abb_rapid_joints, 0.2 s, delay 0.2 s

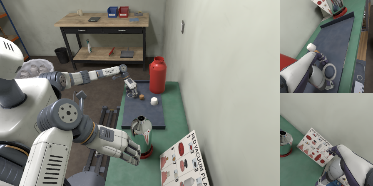R joints 112 53 -69 132 -91 103 -103, 405 -172 1252, 0 0 -100, 100 0 0, 96, tips 15 -12 123, 21 106 124, 4 106 125, -13 107 122, -28 104 102. L joints 6 57 7 58 93 -77 -84, 435 595 825, 0 -1 -100, -68 73 -1, 63, tips 15 -7 125, 24 -86 126, 7 -86 126, -10 -40 66, -21 -39 59. Torso joints 749. Base. Camera 469 -429 1716, 3 76 -65, 100 -5 -2
T_ROB_R: MoveAbsJ [111.9,53.2,-69.0,131.7,-90.9,102.6,-103.2], vmax, fine, tool0;
T_ROB_R: g_MoveTo 96.0;
T_ROB_R: Set_thumb [15.0,-12.0,123.1];
T_ROB_R: Set_index [21.1,105.6,124.2];
T_ROB_R: Set_middle [4.0,106.3,125.3];
T_ROB_R: Set_ring [-12.5,106.7,121.6];
T_ROB_R: Set_little [-28.1,104.4,102.2];
T_ROB_L: MoveAbsJ [5.8,56.9,6.6,58.0,93.2,-76.8,-83.8], vmax, fine, tool0;
T_ROB_L: g_MoveTo 63.2;
T_ROB_L: Set_thumb [15.2,-7.4,124.7];
T_ROB_L: Set_index [24.2,-85.8,125.7];
T_ROB_L: Set_middle [6.7,-85.5,125.6];
T_ROB_L: Set_ring [-10.1,-40.1,65.7];
T_ROB_L: Set_little [-21.4,-38.8,59.3];
Set_torso [748.7];
Set_base [0.0,0.0,0.0];

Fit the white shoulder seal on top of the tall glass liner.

T_ROB_R: MoveAbsJ [111.9,53.0,-69.0,131.6,-90.9,102.6,-103.2], vmax, fine, tool0;
T_ROB_L: MoveAbsJ [6.3,56.8,6.1,57.4,93.0,-77.0,-84.4], vmax, fine, tool0;
T_ROB_L: g_MoveTo 54.7;
T_ROB_L: Set_thumb [15.0,-11.3,124.7];
T_ROB_L: Set_index [24.2,-81.8,125.7];
T_ROB_L: Set_middle [6.7,-80.5,125.6];
T_ROB_L: Set_little [-20.7,-38.9,58.6];
